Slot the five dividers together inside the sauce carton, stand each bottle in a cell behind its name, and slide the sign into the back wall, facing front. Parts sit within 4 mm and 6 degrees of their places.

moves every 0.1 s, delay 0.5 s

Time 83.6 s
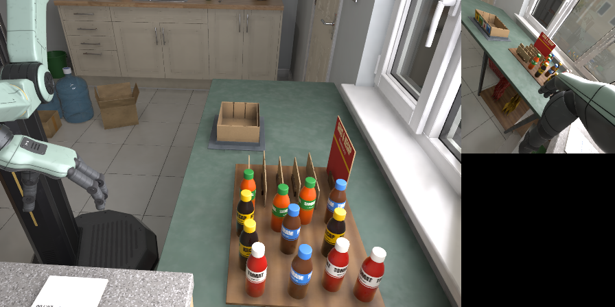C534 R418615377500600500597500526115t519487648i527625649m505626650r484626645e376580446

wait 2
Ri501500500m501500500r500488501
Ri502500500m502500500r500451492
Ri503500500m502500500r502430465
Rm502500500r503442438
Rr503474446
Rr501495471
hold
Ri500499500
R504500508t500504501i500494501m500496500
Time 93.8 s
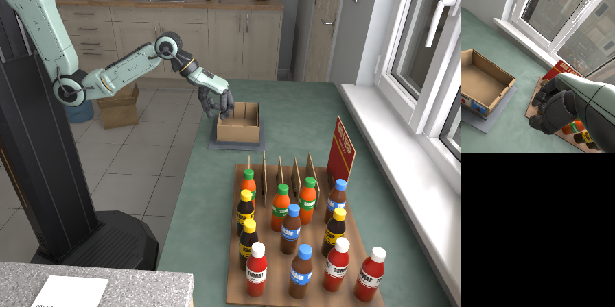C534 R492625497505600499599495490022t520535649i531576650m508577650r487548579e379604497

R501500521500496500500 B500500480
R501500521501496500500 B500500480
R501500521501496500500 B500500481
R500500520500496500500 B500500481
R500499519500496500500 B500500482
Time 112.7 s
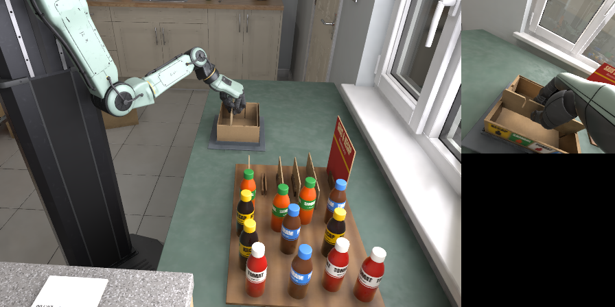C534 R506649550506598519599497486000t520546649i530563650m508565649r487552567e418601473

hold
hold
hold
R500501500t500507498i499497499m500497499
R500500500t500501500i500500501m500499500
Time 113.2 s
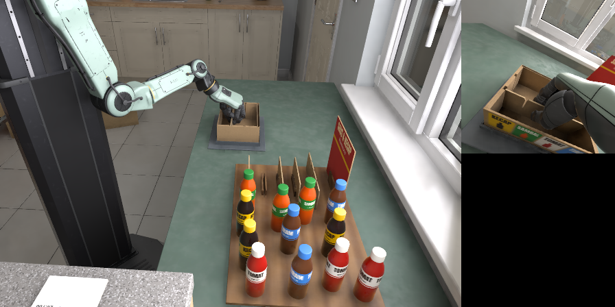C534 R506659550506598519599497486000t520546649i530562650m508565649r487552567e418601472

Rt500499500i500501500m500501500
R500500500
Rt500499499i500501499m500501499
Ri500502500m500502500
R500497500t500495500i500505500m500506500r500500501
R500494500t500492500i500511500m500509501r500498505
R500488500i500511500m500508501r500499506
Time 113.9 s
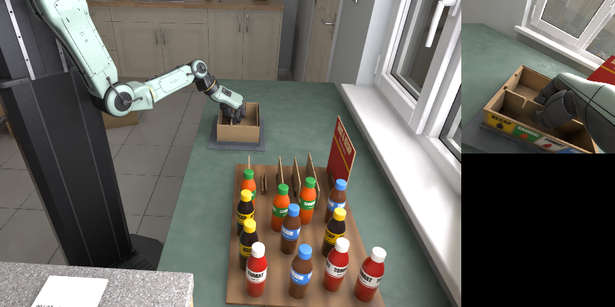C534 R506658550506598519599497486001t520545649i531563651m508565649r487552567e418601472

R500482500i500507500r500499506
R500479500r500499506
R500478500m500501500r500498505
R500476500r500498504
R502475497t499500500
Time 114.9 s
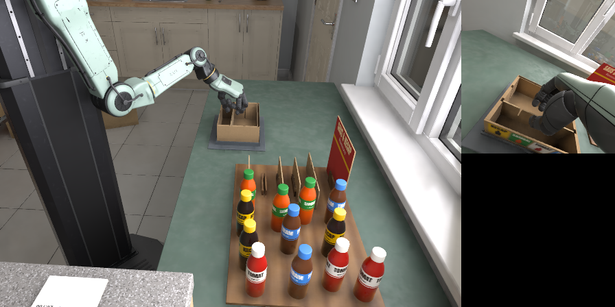C534 R506646550506598519599496486021t520536648i530576650m508576650r487549578e418601473

R530500455497499500500
R530500456497499500500
R531501455497499499500
R531501455497500499500
R531500455497500499500
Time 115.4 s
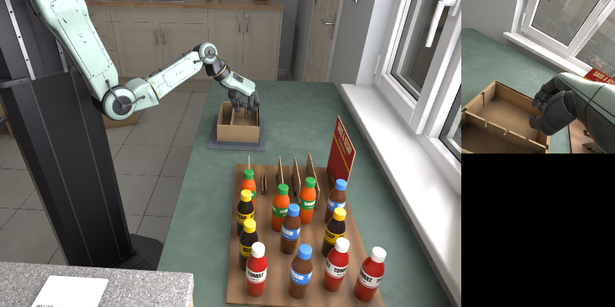C534 R518639532506599516599496487021t519536648i530576650m508577650r487548580e420601468

R530500456497499500500
R530500455497499500500
R531500455497499499500
R530500455496499499500
R530500455
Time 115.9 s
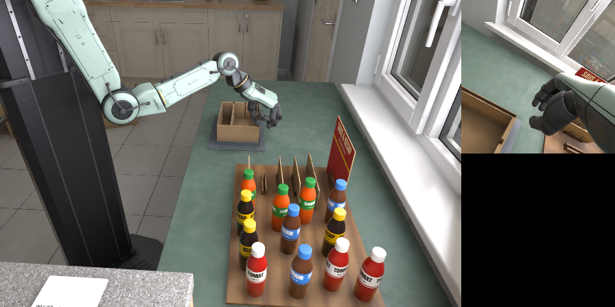C534 R535640507505599511599496490021t519536648i530576650m508577650r487548580e425601463

R531500456497499499500
R530500456496499499500
R529501458
R521507468498500500500
R513512481
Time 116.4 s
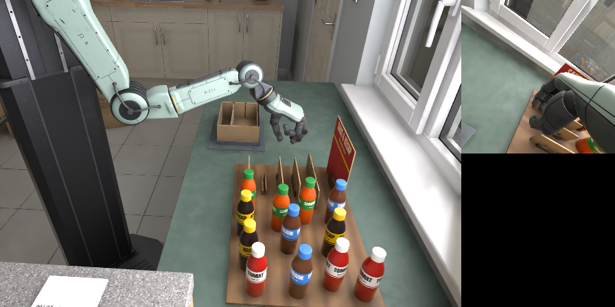C534 R551640481505600505600496492021t519536648i530576650m508577650r487548580e435598458

R505509492499500499500
hold
hold
hold
R500508500i500499500m500499500
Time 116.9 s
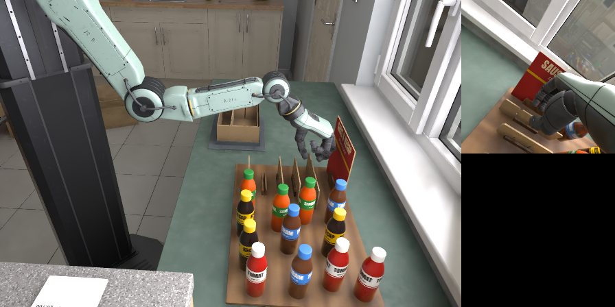C534 R567642458504600501600496494021t519536648i530576650m508577650r487548580e448592452

R500515500499500499500t500504500i500495500m500495500
R499517500
R499515501i500495500m500495500
R499510500t500503500i500495500m500495500
Rt500503500i500495500m500495500
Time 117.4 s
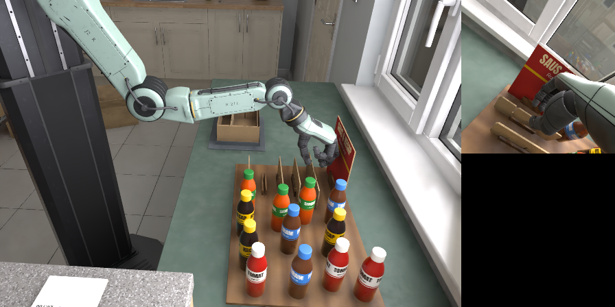C534 R568644456505600500600495494021t519536648i530576650m508577650r487548580e449592451

R500501500t500503500i500495500m500495500
Rt500503500i500495500m500495500
Rt500503501i500495500m500495500
R500497500t500503501
R500485500t500501499i500499499m500499499
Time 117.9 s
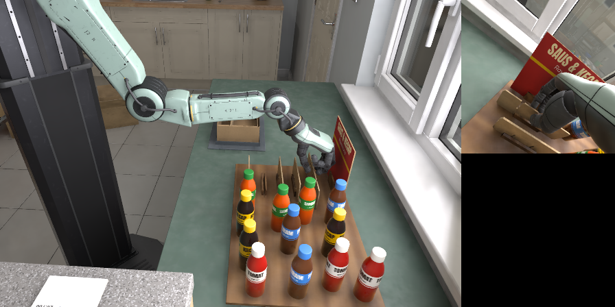C534 R568651456506600499600494494011t519540648i531570650m508570650r487548580e448592451

R499472501t501506497i499497498m500498498r500500498
R495461508t501511496i499495498m500496497r500500496
R490457517t501512496i499494498m500495497
R484466530r500500496
R478480541500500500500m499495498r500500497
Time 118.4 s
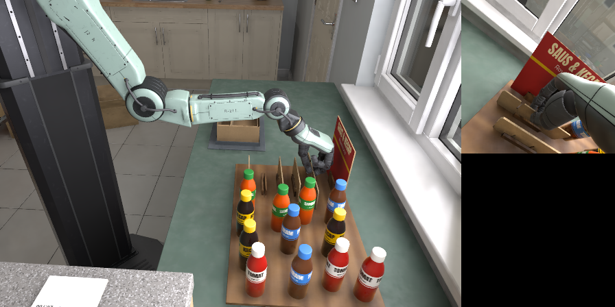C534 R568651456506600499600494494001t519543649i531563650m508563650r487548580e448592451

R474490547r500500497
R474495548r500501497
R473498548
R473498548500500500500r500501497
R473497548
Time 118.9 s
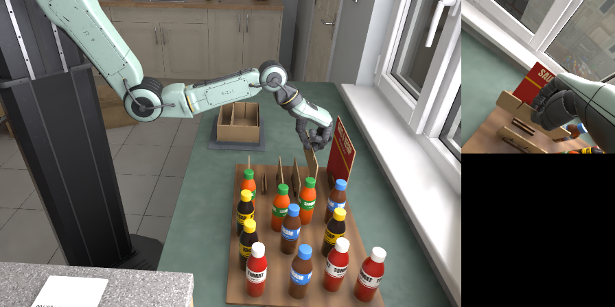C534 R564632464507600499600493494000t520545648i531562650m508563649r487548576e446594454

R474497548r500501497
R474497547
R474497547
R474497547501500500500r500502499
R474497547
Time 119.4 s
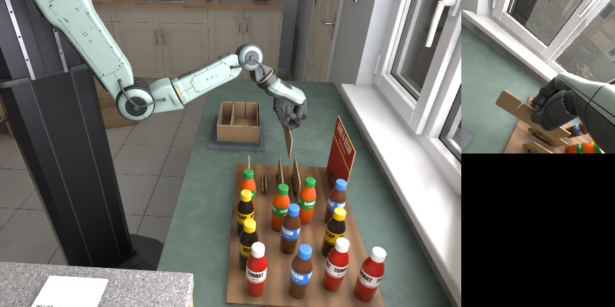C534 R548629493508600499599492494000t520545648i531562650m508563649r487549570e435598464

R473497547500500500500
R474497547
R474497547
R475498545
R482505533
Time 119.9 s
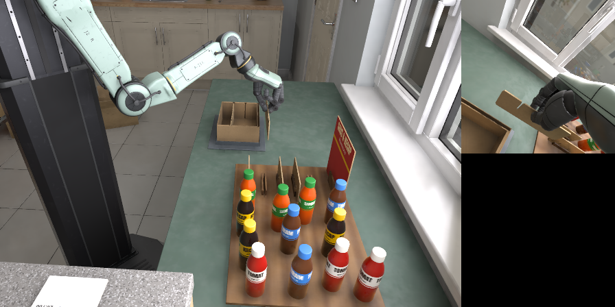C534 R535627517508600499599492493000t520545648i531562650m508563649r487551568e431598470

R489511520
R495509509
hold
hold
hold
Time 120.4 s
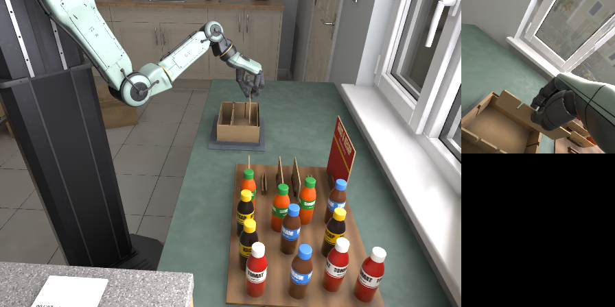C534 R521626543509600499599491493000t520545648i531562650m508563649r487552567e429596481

hold
hold
R500500500500500499500
hold
R499500500
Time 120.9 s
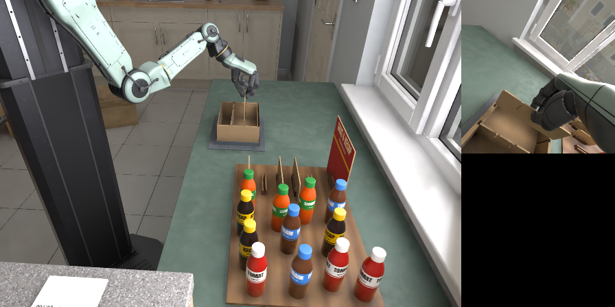C534 R518629548508600499599492493000t520545648i531562650m508563649r487552567e428595483

hold
R500501500
R501503499500501501500
R502506499
R501508500501501501500
R500509500
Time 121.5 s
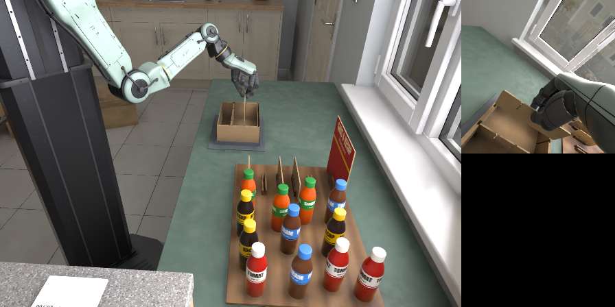C534 R518629548509600499599491493000t520545648i531562650m508563649r487552567e428595483

R500509500
R500508500
hold
hold
R500500500
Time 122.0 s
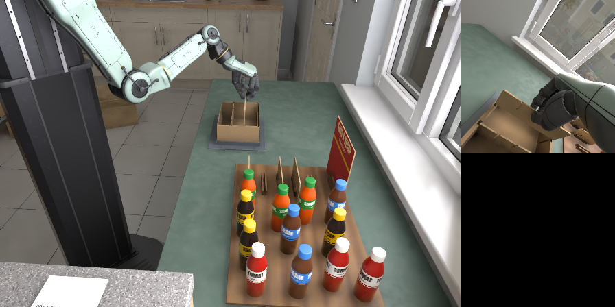C534 R519632548508600499599492492000t520545648i531562650m508563649r487552567e428595483

hold
hold
hold
hold
R500509500
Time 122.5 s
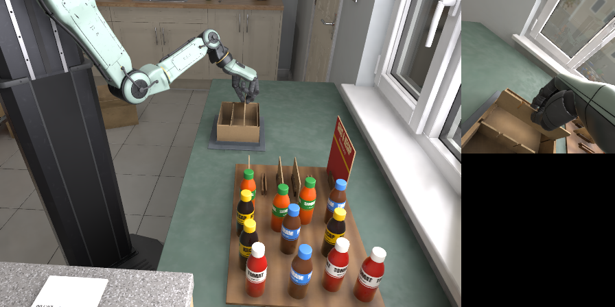C534 R519635548508600500599492492000t520545648i531562650m508563649r487552567e428595483

R500519500
R499525499
R500526499500500500500
R500523500
R500518500
R500513500
R500509500
R500504500
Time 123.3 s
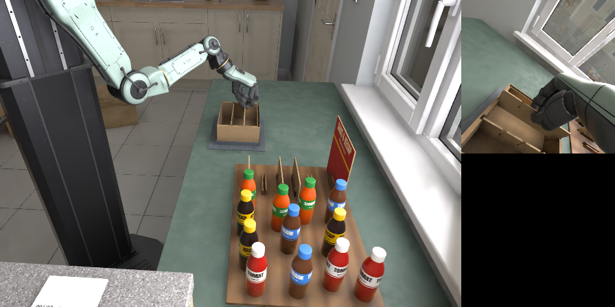C534 R518642548507600499599493492000t520545648i531562650m508563649r487552567e427596482

R499501500
hold
R500501500
Rt501508497i498495498m500496498
R500500500t500503499i499498499m500499499
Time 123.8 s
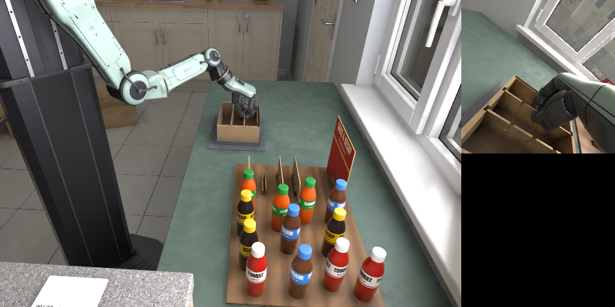C534 R519652548507600499599493492000t520545648i531562650m508563649r487552567e427596482

Rt500499500i500501500m500501500
R500499500
Rt500499500i500501500m500501500
Ri500501500m500501500
Rt500497500i500503500m500503500
R500497500t500493500i500509500m500509500r500498503
R500494500t500491500i500512500m500511500r500497507
R500487500t500494500r500497508
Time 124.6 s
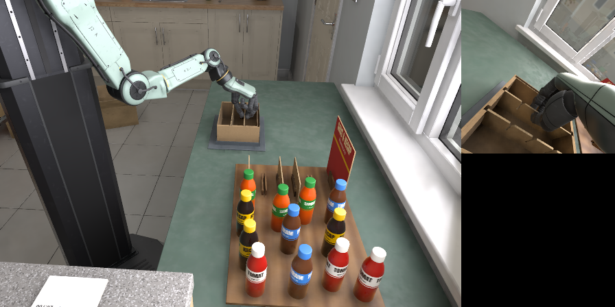C534 R519651548507600499599493492002t519543648i531564650m508565649r487552567e427596482

R500480497r500499507
R500480483t500501500r500500505
R500484467
R500491455500500501500r500500502
R500496450
R500499449
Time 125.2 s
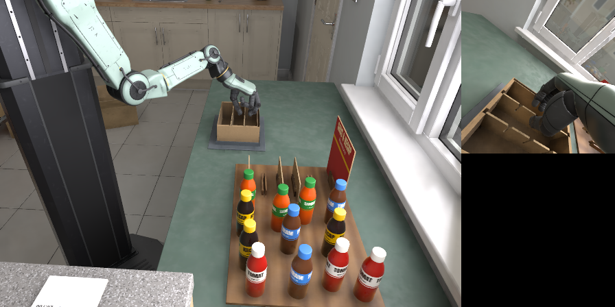C534 R519647548508600500599492492022t519535648i531576650m508576649r487549575e427596482

R501499450
R501499450
R500499449499500501500
R500499449
R501499449
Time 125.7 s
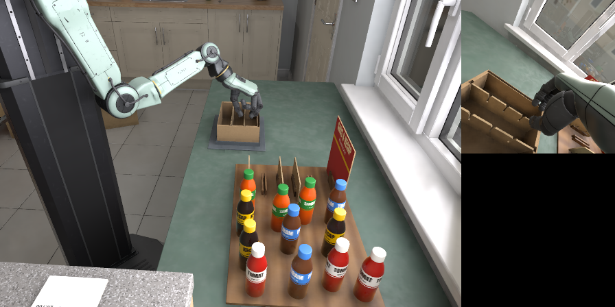C534 R518641527507600500599493492022t519536648i531577650m508576649r487549579e421600470

R501499450
R500499450
R500499449
R500499450500500500500
R501499450
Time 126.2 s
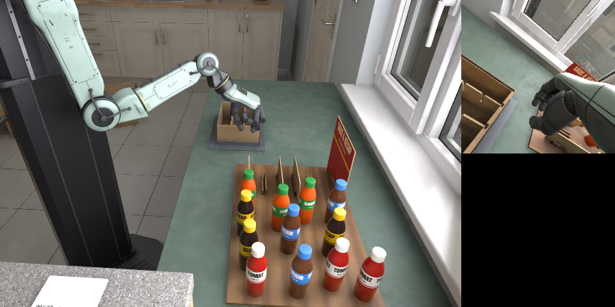C534 R518640499506600500600494492022t519536648i531577650m508576649r487549579e412604457

R501500453499500500500
R500507466
R500512480
R500509491
hold
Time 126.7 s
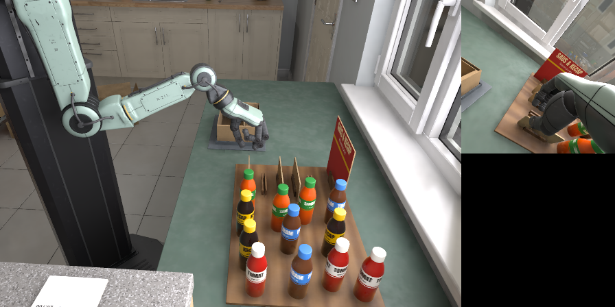C534 R518639471506600501600494493022t519536648i531577650m508576649r487549579e403605451

hold
hold
R500507500500499501500i500499500m500499500
R500515500t500503500i500496500m500496500
R500518500
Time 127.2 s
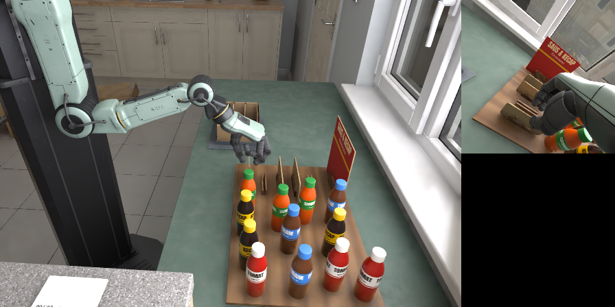C534 R518643457506600500600494493022t519536648i531577650m508576649r487549579e400605450

R500516500t500503501i500495500m500496500
R500510500t500502501i500495500m500496500
R499504500t500503500i500495500m500496500
Rt500505500i500495500m500496500
Rt500505500i500495500m500496500
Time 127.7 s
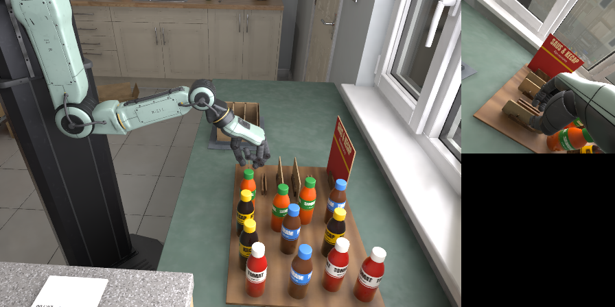C534 R518647457505600500600495494018t519537648i531574650m508574650r487549579e400605450

Rt500504500i500495500m500496500
R501497500t500505500i500495500m500495500
R500486500t500505500m500496500
R500472502500499500500t500504498i499498499m500499499
R500461508500496500500t501509497i498496498m500498498r500500497
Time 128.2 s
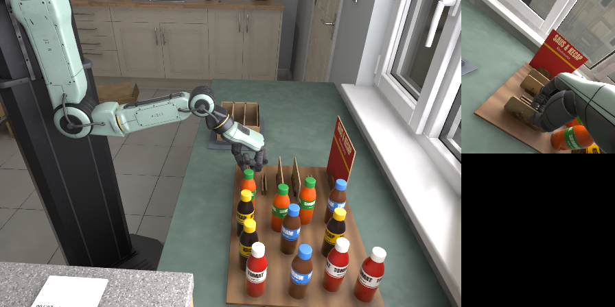C534 R518651457505600500600495494006t519542649i531567650m508568650r487549579e399605450

R499456517500492500500t501513495i498494497m500496497
R498466528500487500500r500500496
R498481538500483501500i499494498m499494498r500500497
R498491542501482501500r500500497
R498495543501481500500t502512496m499494497r500500497
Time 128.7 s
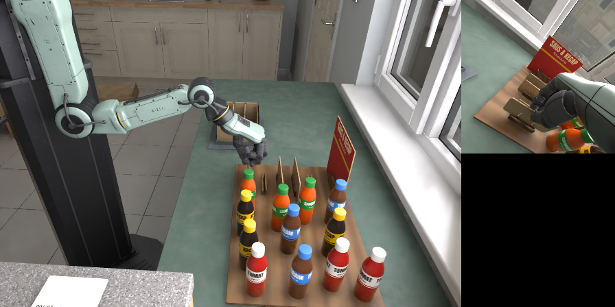C534 R518640459505600500600495496000t519545649i531563650m508565650r487549579e401605450

R497497543501481500500r500501497
R497498543501481500500
R497498543501481500500r500501497
R497498542502481500500
R498497542502481500500m500495498r500501497
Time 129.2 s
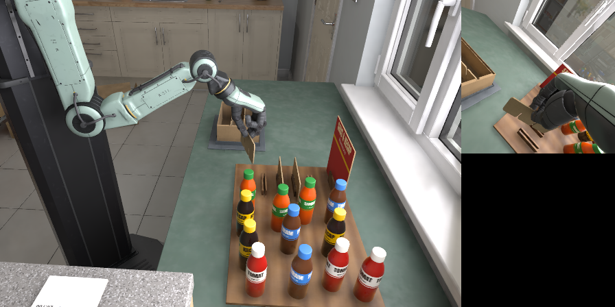C534 R517629476505600501597495523000t519546648i531563650m508564650r487549574e406605451

R497498543501481500500
R497498543501481500500
R498497543501482500500
R498497542501482500500
R497498542501481500500
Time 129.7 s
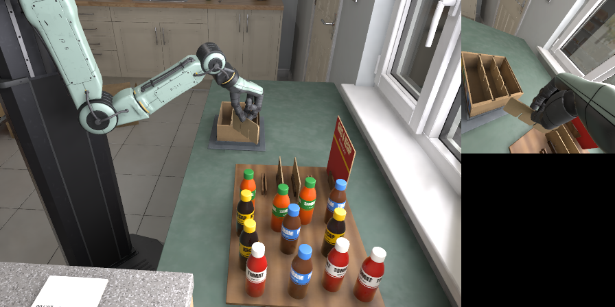C534 R516628500505600504583494556000t519546648i531563650m508564649r487550569e413604454

R497498542502481500500
R498497543502481500500
R498497543501482500500
R497497543501482500500
R497497542501481500500
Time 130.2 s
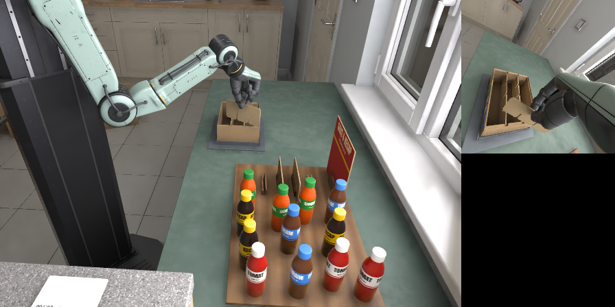C534 R514627523503600505558494581000t519546648i531563650m508564650r487551568e424601460

R498499540501482500500
R498505530501487500500
R498511519501492500500
R499508509501496500500
hold
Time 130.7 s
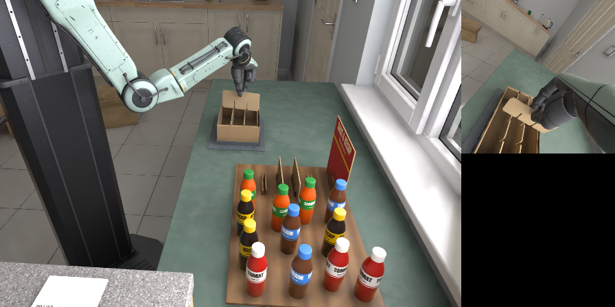C534 R513625547501600507526493596000t519546648i531563650m508564650r487551568e436596471

R500500499
hold
hold
hold
hold
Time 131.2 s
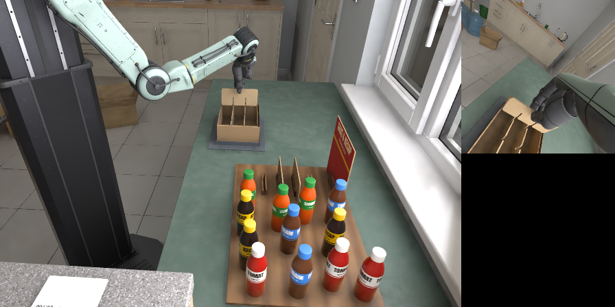C534 R512628559500600507508493599000t519546648i531563650m508564650r487551568e444590479

R500502501501501500500
R500504502501503500500
R499508501
R499511500
R500514500
R500516500
R500522500
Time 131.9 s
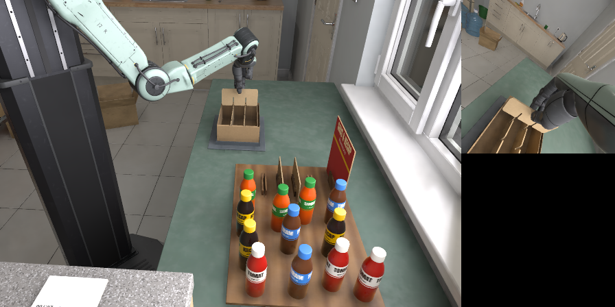C534 R513629559500600508509492599000t519546648i531563650m508564650r487551568e444590478

R500527500
R500528500
R500526500
R500519499
R500511499
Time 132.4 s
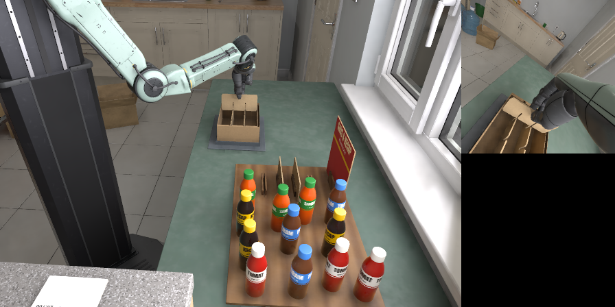C534 R512636559500600508511492599000t519546648i531563650m508564650r487551568e443591478

R499505500
hold
hold
R500501500
Rt501509497i499495498m500496498r500501500
